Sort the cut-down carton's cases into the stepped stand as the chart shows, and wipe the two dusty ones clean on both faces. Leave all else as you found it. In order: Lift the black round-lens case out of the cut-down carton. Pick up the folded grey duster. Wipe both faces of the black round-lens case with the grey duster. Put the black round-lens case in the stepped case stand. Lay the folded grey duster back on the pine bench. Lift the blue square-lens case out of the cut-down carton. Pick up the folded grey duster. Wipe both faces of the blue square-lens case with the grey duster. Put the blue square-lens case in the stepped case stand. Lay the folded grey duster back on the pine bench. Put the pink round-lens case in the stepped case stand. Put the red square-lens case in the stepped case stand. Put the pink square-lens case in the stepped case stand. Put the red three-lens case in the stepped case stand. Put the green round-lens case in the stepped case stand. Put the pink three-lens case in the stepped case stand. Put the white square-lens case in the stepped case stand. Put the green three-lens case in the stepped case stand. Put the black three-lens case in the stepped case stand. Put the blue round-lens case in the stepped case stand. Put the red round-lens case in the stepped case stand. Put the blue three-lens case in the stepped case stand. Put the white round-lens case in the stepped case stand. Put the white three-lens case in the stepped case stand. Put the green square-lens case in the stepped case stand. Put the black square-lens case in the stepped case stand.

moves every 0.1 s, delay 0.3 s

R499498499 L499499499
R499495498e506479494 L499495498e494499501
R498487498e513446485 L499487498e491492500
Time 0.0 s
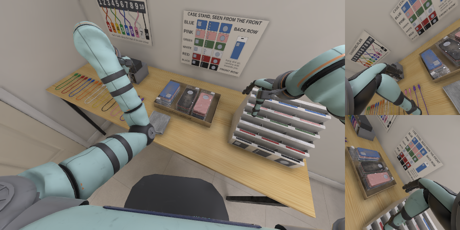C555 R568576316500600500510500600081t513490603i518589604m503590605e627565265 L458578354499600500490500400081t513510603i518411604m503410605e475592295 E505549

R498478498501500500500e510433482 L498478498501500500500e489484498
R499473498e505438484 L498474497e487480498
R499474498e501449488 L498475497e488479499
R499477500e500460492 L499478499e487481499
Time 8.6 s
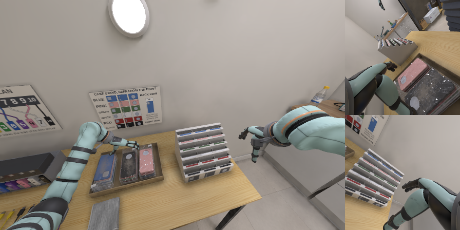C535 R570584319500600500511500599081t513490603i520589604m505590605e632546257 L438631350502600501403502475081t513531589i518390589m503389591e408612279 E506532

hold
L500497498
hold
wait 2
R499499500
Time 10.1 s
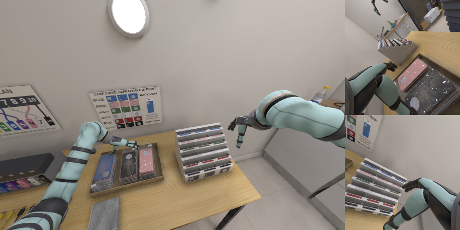C535 R560582337482598494518509598081t513490603i520589604m505590605e621552276 L438630350502600501403502475081t513531589i518390589m503389591e408612278 E506532

R436507534488507511500e438507540
R432510526487506509500e433505534
R431512517487506507500e431503526
R434514508488505504500e432500518
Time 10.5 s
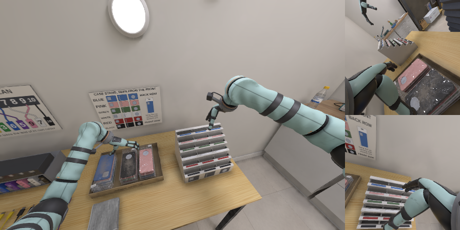C535 R537583355463591479524531592081t513490603i520589604m505590605e597556296 L438631350502600501403502475081t513531589i518390589m503389591e408612278 E506532

R438514501489505502500e434500510
R446515494490505501500
R455513490492504500500
R465511490494503499500
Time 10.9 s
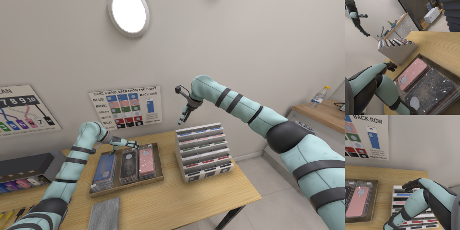C535 R507589362454581464528552581081t513490603i520589604m505590605e567556304 L438631349502600501403502475081t513531589i518390589m503389591e408612278 E506532

R475508490496502499500
R485505492498502499500
R494501496 L501498499
hold
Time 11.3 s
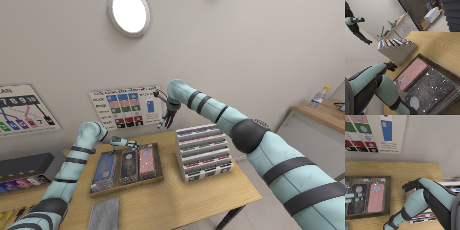C535 R488595359453576456532561572081t513490603i520589604m505590605e550555303 L439630349502600501403502475081t513531589i518390589m503389591e409612278 E506532

R501498498500500500500
hold
Lt500500501i500501501
L500499499t500494506i500506505m500506505
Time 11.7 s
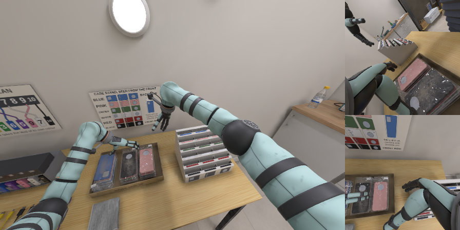C535 R485596358453576456534562571081t513490603i520589604m505590605e547555303 L439630349502600501403502475081t513531589i518390589m503389591e409612278 E506532

L501500498t500489509i500512509m500512509
L501502498t500489508i500511509m500512509
L501505498i500511508m500512508
L501508498t500496503i500512507m500511507
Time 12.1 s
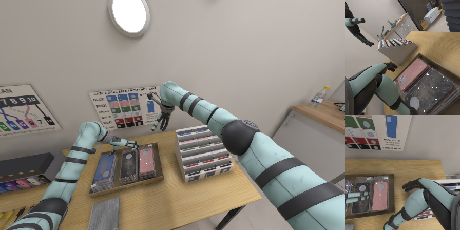C535 R485596358453576456534562571081t513490603i520589604m505590605e547555303 L438631350502600501403502475081t513528592i518393592m503393594e409612278 E506532

L501510498t500497502i500508504m500505503
L501512498t500495502i500505502m500505502
L502514498t500494503i500502501
L501514498t500497502i500502501
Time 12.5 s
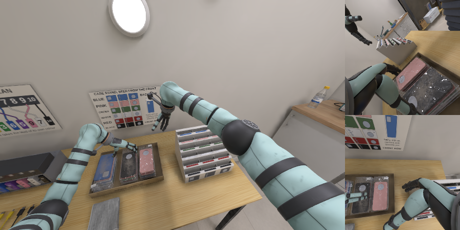C535 R485596358453576456534562571081t513490603i520589604m505590605e547555303 L438633349502600500403502475081t513519599i518406602m503406603e409613277 E506532

L501512498t500490502i500511503m500506501
L501510498t500497501i500501500m500501500
L501507498i500497499m500499500
L501504498t500502500
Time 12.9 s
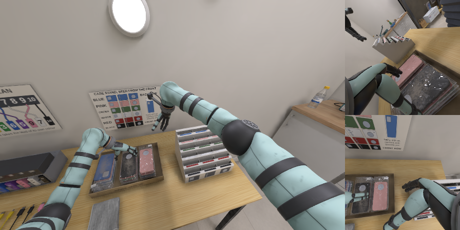C535 R485596358453576456534562571081t513490603i520589604m505590605e547555303 L439641349502600500403502475081t513513602i518412604m503411605e412616275 E506532

L501502499
L501504499
L501507499
L501509499
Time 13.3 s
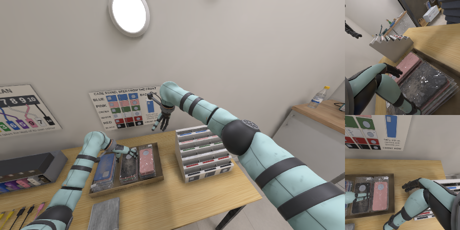C535 R485596358453576456534562571081t513490603i520589604m505590605e547555303 L439645348502600500403502475081t513511603i518411604m504411605e413617274 E506532

L500509499e508503500
L500507498
L501505498
hold
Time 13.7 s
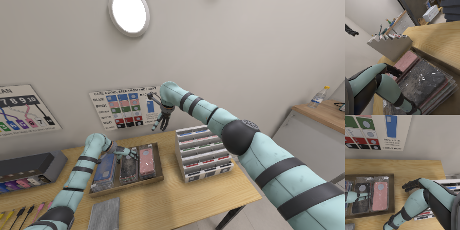C535 R485596358453576456534562571081t513490603i520589604m505590605e547555303 L439649349502600500403502475081t513511603i518411604m504411605e415618274 E506532

L501499499
hold
hold
hold
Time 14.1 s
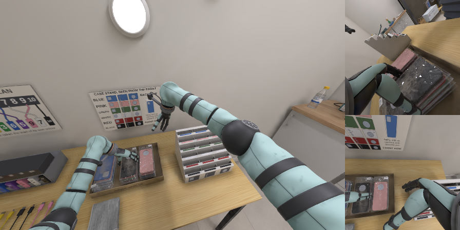C535 R485596358453576456534562571081t513490603i520589604m505590605e547555303 L439651348502600500403502475081t513511603i518411604m504411605e416619273 E506532

hold
L501498499
hold
L502498499
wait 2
Ri500499500 Lt500498501
Rt500506501i500491501m500494500 Lt500490501i500506501m500506500
R502499498t500511501i500486501m500488500 Li500511501m500512500
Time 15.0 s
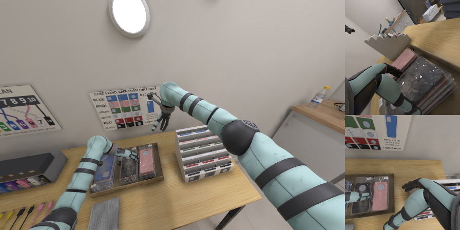C535 R485596358453576456534562571081t513490603i520589604m505590605e547555303 L439651349502600500403502475081t513511603i518411604m504411605e416619273 E506532

Rt500512501i500487501m500488500 Lt500488501i500510501m500512500
R501499498t500512500i500489500m500488500 Lt500499501i500501500m500499500
Rt500511500i500496500m500489500 Lt500494502i500502501m500498500
Rt500505500i500497500m500495500 Lt500492502i500503501m500499500
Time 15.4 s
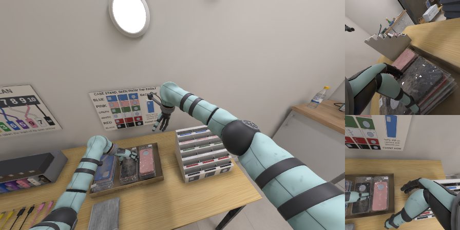C535 R485596358453576456534562571065t513499605i520576606m505579605e547555303 L439651349502600500403502475077t513507604i518417605m504417605e416619273 E506532

Rt500501500i500500499m500499500 Lt500493502
Rt500504500i500497500m500499500 Lt500491502i500506501m500504500
Rt500502500i500498500m500498500
Rt500503500i500498500 Li500506501
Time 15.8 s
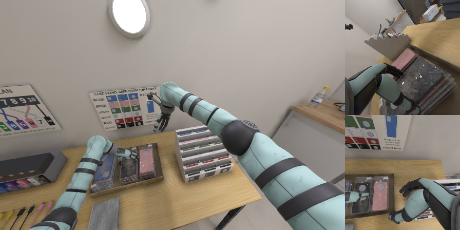C535 R485596358453576456534562571050t513508605i520570605m505571605e547555303 L439651349502600500403502475078t512507604i518416605m504415605e416619274 E506532

Rt500507499i500496499m500495499
Rt499500500i501500500m500499500 Lt501489502i500507501
Rt500498500i500501500
R501499498 Lt501487502i500508501m500504500
Rm500501500
R502499498
hold
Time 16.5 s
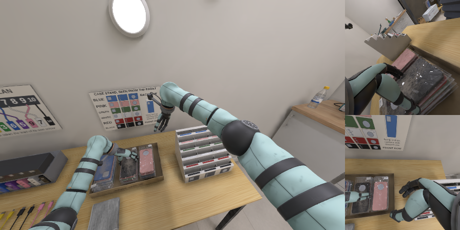C535 R485596358453576456534562571045t513511604i520568605m505568605e547556303 L439651349502600500403502475077t513506604i518417605m504417605e416619274 E506532

R501499498
L500498499
R501499498 L500496499
L501492499
L501488499
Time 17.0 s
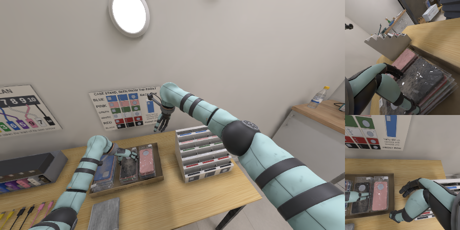C535 R485597358453576456534562571045t513510604i520568605m505568605e547556303 L439651349502600500403502475076t513506604i518417605m504417605e416619274 E506532

L504482497502502500500
R501499497 L508477495505505500500
L511479494508508500500
R502499498 L513483493511511501500
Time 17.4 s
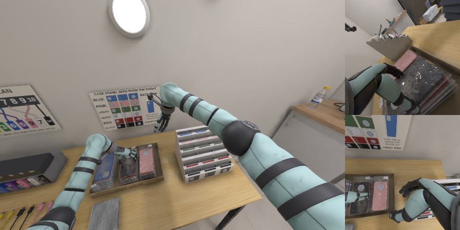C535 R485597357453576456534562571045t513510604i520568605m505568605e547556303 L439646348502600502403502476076t513506605i518417605m504417605e414618273 E506532

L515486492512513501500
L516487492512513500500e508506496
R501499498 L516487492512513500500
L516487492513513501500
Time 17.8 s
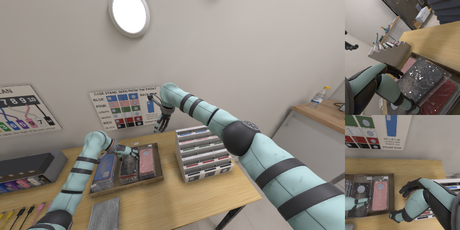C535 R485597357453576456534562571045t513510604i520568605m505568605e548556303 L445639346502599517400503492076t513506605i518417605m504417605e414619271 E506532

R501499498 L516487492513513501500
L516487492512513500500
R501499498 L515487492512513500500
L515487492512514501500
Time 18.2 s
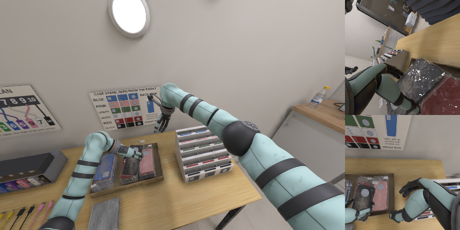C535 R485597357453576456534562571045t513510604i520568605m505568605e548556303 L451633344506593535401502513076t513506605i518417605m504417605e416621269 E506532

R502499498 L515488492512513501500e508504499
R502499498 L515488493513513500500
L515487493513513500500t500489502i499509501m500504501
R501499498 L515487492512513501500
